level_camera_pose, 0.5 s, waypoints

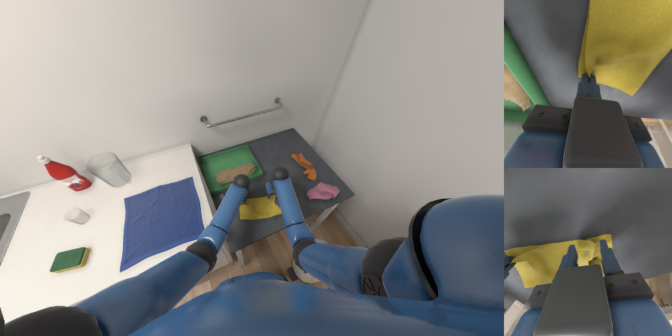R 118 819 447, -1 99 10, 99 0 15, 44. L -64 833 416, -9 99 9, 15 10 -98, 2. Base. Head -10 52. Camera 1635, 0 79 61, 100 0 0
R530705362499599510599500515044 L484708354491599509515510402002 B500500500 E500500

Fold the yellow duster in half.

R532704362 L484708354491599509515510402003
